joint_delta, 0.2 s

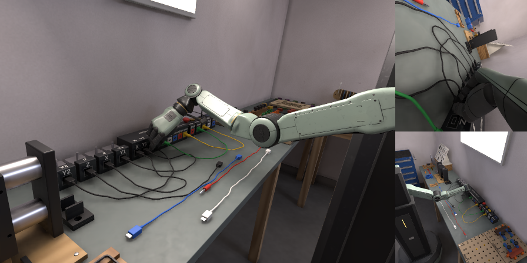R joints 99 55 50 44 -89 -111, 106 -763 43, 7 -49 -87, 99 13 0, 2, tips 24 42 148, 21 73 151, 9 54 76, -14 52 67. Torso joints 468. Base. Camera 753 -140 425, -79 -52 -33, -57 81 9

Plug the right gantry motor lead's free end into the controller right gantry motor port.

R501483533497501517498t500531487i507464484m500500500r500500500
